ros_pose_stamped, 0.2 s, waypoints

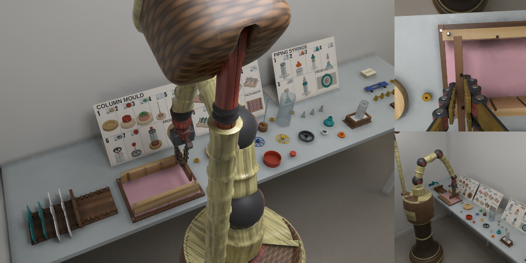R 478 -256 132, 0 0 -100, 42 91 1, 11. Base. Camera -242 515 1317, 46 -55 -69, -77 -64 0
pose: {position: {x: 0.4782, y: -0.2561, z: 0.1324}, orientation: {x: 0.218, y: 0.976, z: 0.002, w: 0.001}}
gripper: {position: 0.0109}
base: {forward: 0.0000, left: 0.0000, turn_left: 0.000}

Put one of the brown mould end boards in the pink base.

pose: {position: {x: 0.4760, y: -0.2554, z: 0.1300}, orientation: {x: 0.218, y: 0.976, z: 0.004, w: 0.002}}
gripper: {position: 0.0004}
